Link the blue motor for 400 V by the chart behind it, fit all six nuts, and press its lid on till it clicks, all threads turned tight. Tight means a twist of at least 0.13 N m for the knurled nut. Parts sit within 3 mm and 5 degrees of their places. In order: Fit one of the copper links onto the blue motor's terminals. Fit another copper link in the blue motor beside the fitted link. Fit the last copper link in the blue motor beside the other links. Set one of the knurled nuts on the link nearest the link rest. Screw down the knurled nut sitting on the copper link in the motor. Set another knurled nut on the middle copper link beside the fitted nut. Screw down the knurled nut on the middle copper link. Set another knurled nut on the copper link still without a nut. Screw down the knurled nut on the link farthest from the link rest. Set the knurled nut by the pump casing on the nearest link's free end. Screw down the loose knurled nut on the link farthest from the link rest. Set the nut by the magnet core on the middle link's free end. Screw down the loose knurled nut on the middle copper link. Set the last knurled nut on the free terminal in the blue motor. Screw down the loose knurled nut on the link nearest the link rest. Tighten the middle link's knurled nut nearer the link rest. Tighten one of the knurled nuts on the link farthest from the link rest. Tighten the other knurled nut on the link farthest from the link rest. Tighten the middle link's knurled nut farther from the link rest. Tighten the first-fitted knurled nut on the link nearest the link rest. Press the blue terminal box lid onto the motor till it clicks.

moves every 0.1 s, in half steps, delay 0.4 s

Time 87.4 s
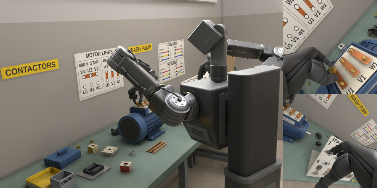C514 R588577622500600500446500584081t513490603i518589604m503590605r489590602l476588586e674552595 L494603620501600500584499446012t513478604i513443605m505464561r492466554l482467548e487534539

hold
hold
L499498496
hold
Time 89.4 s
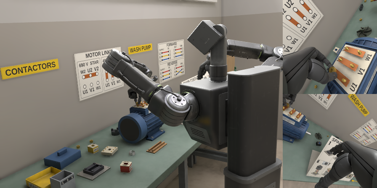C514 R588577621500600500446500584081t513490603i518589604m503590605r489590602l476588586e674552595 L495603620500600498536498407005t513472604i513447605m505463557r492466551l482467546e475540530

L500498498504644497500m500499498r500499498l500499499e506584552
L500498498504646497500
L504498497504622497500
L504496497504578497500
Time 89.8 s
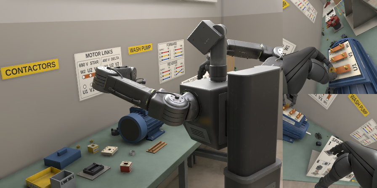C514 R588577621500600500446500584081t513490603i518589604m503590605r489590602l476588586e674552595 L494603620499600498449498414005t514473604i513448605m505463554r492466549l483466544e465556528

L503498495502538498500t497489496r499499499l499499499
hold
Lt496491497i502510497
Lt496489497i502511497r500499499
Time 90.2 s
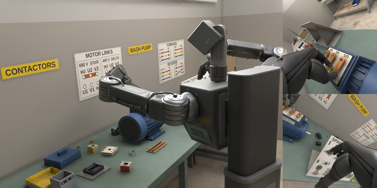C514 R588577622500600500446500584081t513490603i518589604m503590605r489590602l476588586e674552595 L494603620501600500409501459005t516473604i513448605m505462553r492465548l482466543e470565539

Lt497491497i501509497r500499500
Lt499497499i500503499r500500501
L500498498t501500500i500499500r500501500
Lt501501500i500498500
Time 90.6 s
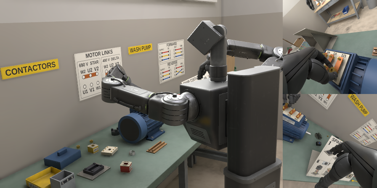C514 R588577621500600500446500584081t513490603i518589604m503590605r489590602l476588586e674552595 L495603620501600500407501462006t514473604i513448605m505462553r491464547l481465543e471566540

L500494498t500501500i500498500
L497478496498500502500t500502500i500498500e507484505
L487458496498496502500t500504500i500496500e510462501
L454452489498480502500m500500501r500500501l500500501e497454480
L416456480500460502500t499503500i500497500m500501504r500502502l500500502
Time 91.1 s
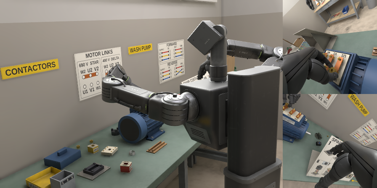C514 R588577621500600500446500584081t513490603i518589604m503590605r489590602l476588586e674552595 L495602620501600500407501462009t515475604i513446605m505462553r491465547l481465542e471566540

L385476475500444502500t498502500m500500505r500501505l501501503
L368494471502438502500i500499500m500500505r500501504l501502505
L364508472502436500500m500500505l501501503
L364514472502434500500t499501500m500500502r500499503e467502444
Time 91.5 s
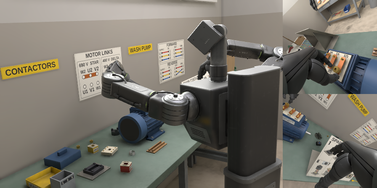C514 R588577622500600500446500584081t513490603i518589604m503590605r489590602l476588586e674552595 L489596619499600499411499454014t515479604i513442605m505463554r491465548l481465543e471560538

L366518471500434500500m500500502r500499503l500500501
L366516471500434502500m500500502
L366520471500434502500l500500501
L368526471500434502500r500501501l500500501
